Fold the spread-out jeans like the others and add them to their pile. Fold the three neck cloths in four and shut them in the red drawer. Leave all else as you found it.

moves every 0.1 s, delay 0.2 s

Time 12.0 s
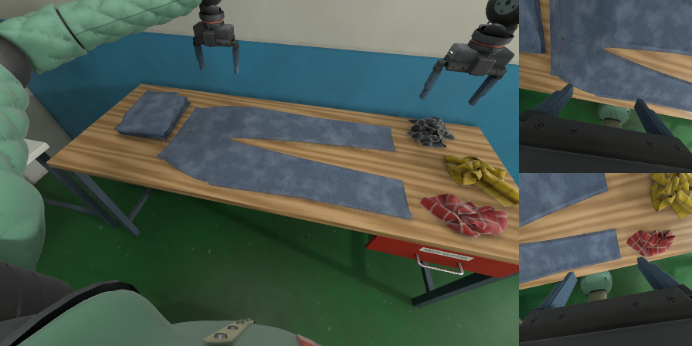C549 R626581383500600500597500475110e685544269 L465583433500600500597500475110e368545357 E514549

B500543500
B500539500
B500537500
B500531500
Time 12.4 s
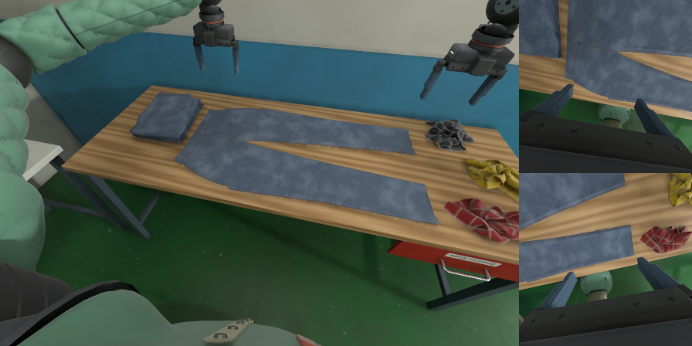C549 R626581383500600500597500475110e684544269 L465584433500600500597500475110e367545357 E514549

B500526500
B500521500
B500517500
B500512499
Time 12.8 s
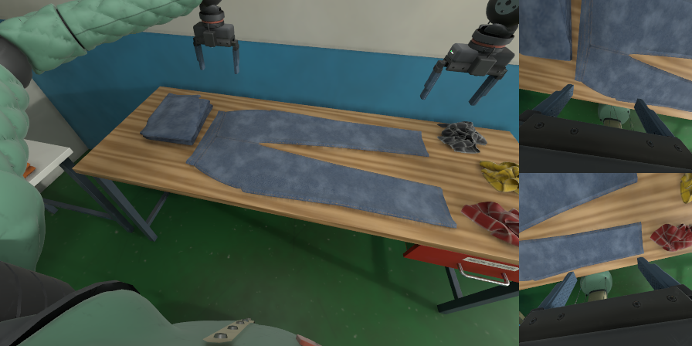C549 R627581383500600500597500475110e683544269 L466584433500600500597500475110e366545357 E514549

B500506499
hold
hold
hold
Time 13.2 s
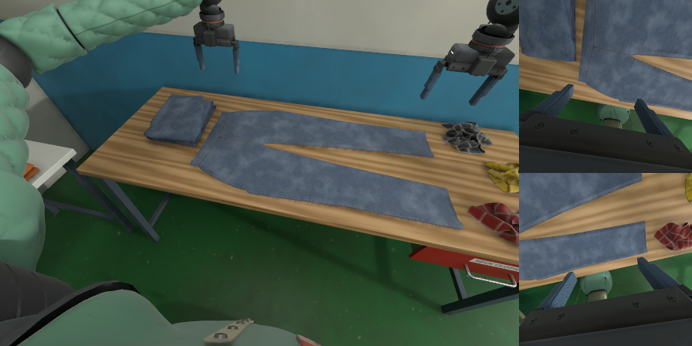C549 R627581383500600500597500475110e682544270 L466583433500600500597500475110e365545357 E514549

hold
hold
hold
hold
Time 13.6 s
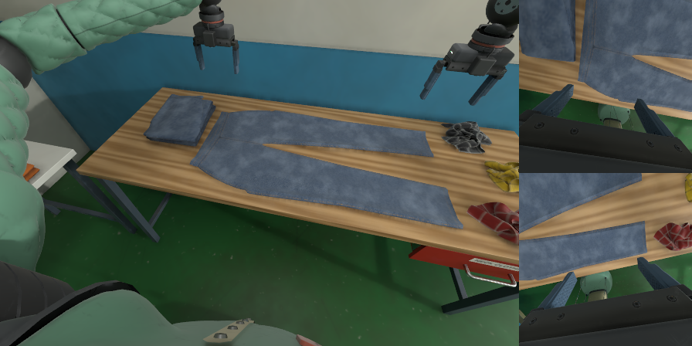C549 R626582383500600500597500475110e681544270 L465583433500600500597500475110e364545358 E514549

B503500500
B506499500
B509498500
B512497500
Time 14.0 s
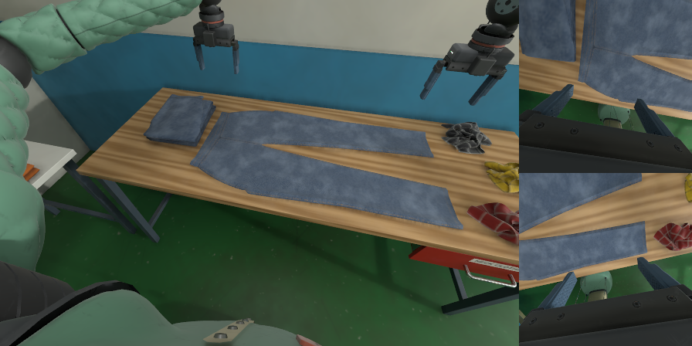C549 R626581384500600500597500475110e681544270 L465583433500600500597500475110e364546358 E514549

B515497500
B517497501
B520496501
B522495500
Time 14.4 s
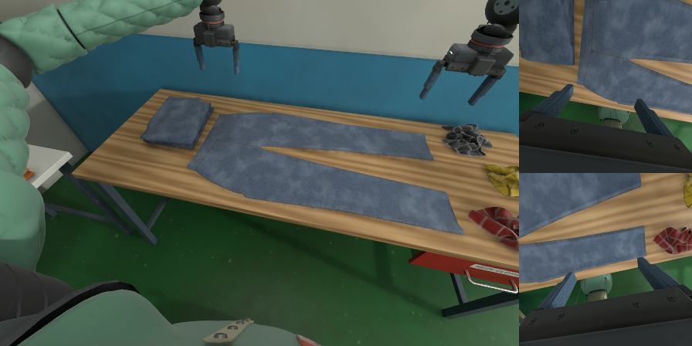C549 R626582384500600500597500475110e681544270 L465583434500600500597500475110e364546357 E514549

B524495500
B526495500
B528494500
B528494501
